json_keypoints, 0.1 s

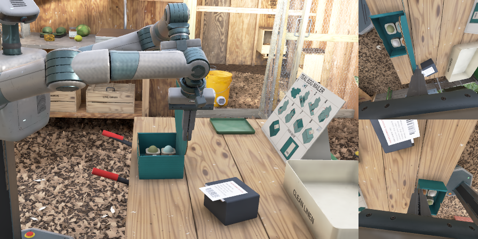R 745 -114 1023, -12 32 -94, -93 -37 -1, 2. L 713 -35 1137, 27 -38 -89, 92 39 11, 0. Base. Camera 1038 -1306 1510, -24 91 -33, 96 27 5
{"right": {"points": [759.3, -152.1, 1135.9, 755.2, -109.8, 1023.1, 734.5, -118.0, 1023.0]}, "left": {"points": [681.4, 10.9, 1243.0, 722.5, -31.0, 1137.8, 704.2, -38.7, 1135.7]}, "base": [0.0, 0.0, 0.000]}

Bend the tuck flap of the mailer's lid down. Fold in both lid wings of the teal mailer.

{"right": {"points": [759.4, -152.4, 1136.6, 754.3, -110.4, 1023.8, 735.7, -117.8, 1023.7]}, "left": {"points": [646.2, -4.1, 1229.9, 689.5, -44.7, 1125.1, 671.2, -52.4, 1122.5]}}
